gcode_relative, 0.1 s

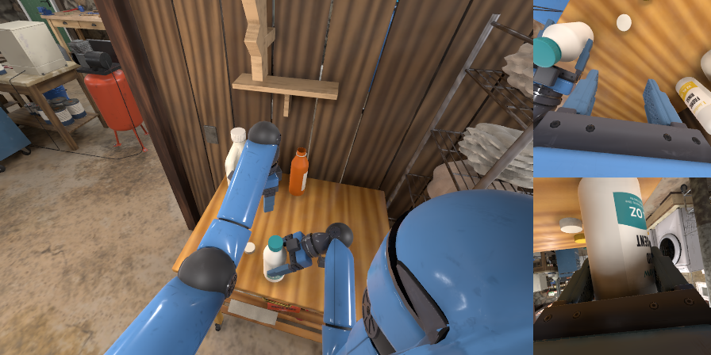R 389 -228 956, 39 74 -55, -89 46 0, 73. L 503 -268 1110, 1 0 -100, 98 -20 1, 64. Camera 102 -42 1641, 62 -36 -69, -50 -86 0

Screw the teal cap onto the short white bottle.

T1 G91 G1 X0.0 Y0.0 Z-3.6 A0.0 B0.0 C0.0 S63.9
T2 G91 G1 X0.4 Y0.8 Z-1.9 A-0.1 B-0.1 C3.6 S64.4
